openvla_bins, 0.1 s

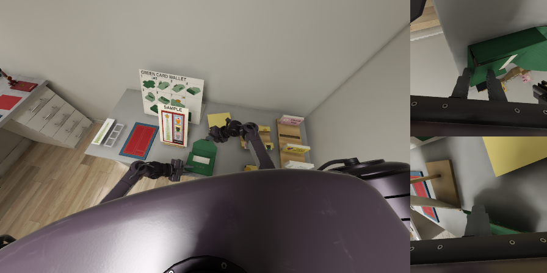R 16 12 840, -63 25 73, 74 46 48, 0. L -83 191 784, 76 14 63, 16 -99 3, 26. Base. Camera 822, 0 -47 -88

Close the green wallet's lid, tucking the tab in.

129 137 132 116 126 128 0 128 128 128 128 128 128 59 128 128 128
